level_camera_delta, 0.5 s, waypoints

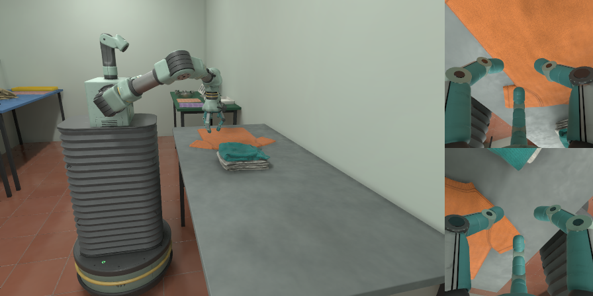R -46 337 1284, 0 100 0, -98 0 -20, 46, tips 0 -31 146, 27 15 147, -27 15 147. L -51 338 1610, 0 100 0, 98 0 20, 46, tips 0 31 146, 27 -16 146, -27 -15 146. Base. Camera 473, 1 32 95, 100 -2 0

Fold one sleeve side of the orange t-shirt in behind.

R501501499500500500501t500500500i501500500m500500500 L500500500500500500501t500500500i500500500m500499500 B476610497
